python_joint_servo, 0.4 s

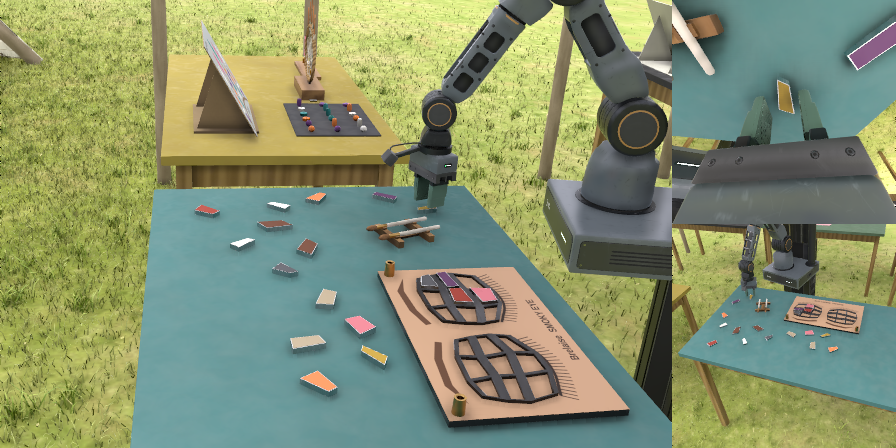R joints 1 26 122 0 31 -36, 437 -7 833, 0 0 -100, 57 -82 0, 36. Torso joints 462. Base. Camera 558 1566 1441, 4 -92 -40, -100 -7 5
arm.servo_j([0.019, 0.459, 2.137, 0.001, 0.541, -0.621])
arm.gripper.move(0.036)
torso.move(0.462)
base.move(0.000, 0.000, 0.000)

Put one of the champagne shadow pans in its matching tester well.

arm.servo_j([0.019, 0.494, 2.136, 0.000, 0.506, -0.620])
arm.gripper.move(0.000)
